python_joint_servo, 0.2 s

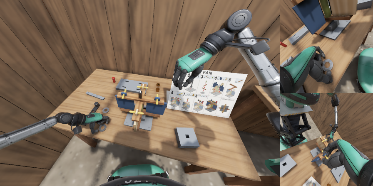R joints 55 51 -26 108 107 -105 -51, 399 -199 335, 0 0 -100, -23 97 0, 11, tips 15 34 124, 24 60 125, 7 60 125, -10 40 66, -21 39 60. L joints 32 70 -62 106 91 -33 -25, 380 212 14, -18 -16 -97, -70 72 1, 35, tips 15 -13 111, 15 -81 112, 7 -44 74, -10 -40 66, -22 -39 60. Torso joints 276. Base. Head -3 41. Camera 123 -5 591, 68 -4 -73, -6 -100 1
right.servo_j([0.961, 0.895, -0.454, 1.879, 1.875, -1.825, -0.888])
right.gripper.move(0.011)
right.move_thumb(0.015, 0.034, 0.124)
right.move_index(0.024, 0.060, 0.125)
right.move_middle(0.007, 0.060, 0.125)
right.move_ring(-0.010, 0.040, 0.066)
right.move_little(-0.021, 0.039, 0.060)
left.servo_j([0.562, 1.219, -1.080, 1.853, 1.595, -0.580, -0.430])
left.gripper.move(0.035)
left.move_thumb(0.015, -0.013, 0.111)
left.move_index(0.015, -0.081, 0.112)
left.move_middle(0.007, -0.044, 0.074)
left.move_ring(-0.010, -0.040, 0.066)
left.move_little(-0.022, -0.039, 0.060)
torso.move(0.276)
base.move(0.000, 0.000, 0.000)
head.move(-0.059, 0.724)

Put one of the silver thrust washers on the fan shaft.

right.move_thumb(0.015, 0.033, 0.124)
right.move_little(-0.021, 0.038, 0.060)
left.servo_j([0.550, 1.196, -1.085, 1.823, 1.594, -0.567, -0.453])
left.move_thumb(0.015, -0.012, 0.111)
left.move_little(-0.021, -0.040, 0.059)
